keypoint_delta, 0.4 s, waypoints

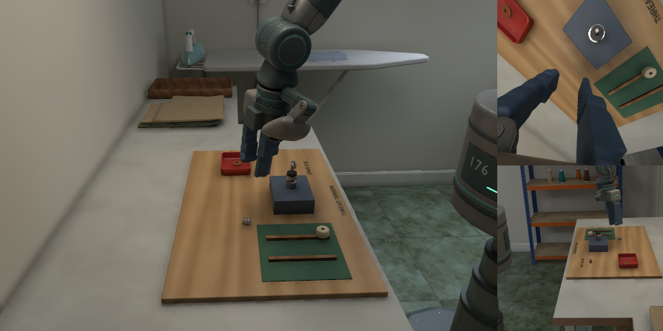R 23 356 696, -13 99 9, 53 15 -83, 36. Camera 472, 0 45 89, 100 1 0

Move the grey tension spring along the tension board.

R483510481490502485538498551
